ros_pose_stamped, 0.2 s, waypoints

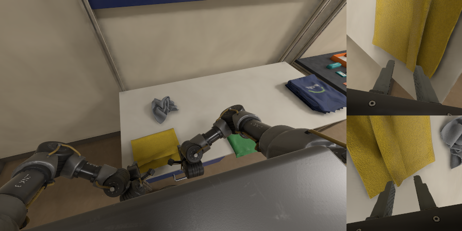R 368 -122 881, 69 6 -72, 72 5 69, 34. L 335 136 882, 69 5 -72, -72 -5 -69, 34. Base. Head -14 54. Camera 120 -18 1603, 56 -14 -81, -25 -97 0
right_pose: {position: {x: 0.3677, y: -0.1219, z: 0.8808}, orientation: {x: 0.630, y: 0.680, z: 0.275, w: 0.253}}
right_gripper: {position: 0.0338}
left_pose: {position: {x: 0.3347, y: 0.1363, z: 0.8822}, orientation: {x: -0.679, y: 0.632, z: -0.254, w: 0.276}}
left_gripper: {position: 0.0342}
base: {forward: 0.0000, left: 0.0000, turn_left: 0.000}
head: {pan: -0.248, tilt: 0.950}

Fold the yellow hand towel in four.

right_pose: {position: {x: 0.3688, y: -0.1221, z: 0.9027}, orientation: {x: 0.630, y: 0.680, z: 0.275, w: 0.254}}
left_pose: {position: {x: 0.3357, y: 0.1361, z: 0.9040}, orientation: {x: -0.679, y: 0.631, z: -0.255, w: 0.276}}
base: {forward: 0.0001, left: 0.0000, turn_left: 0.000}
head: {pan: -0.249, tilt: 0.950}
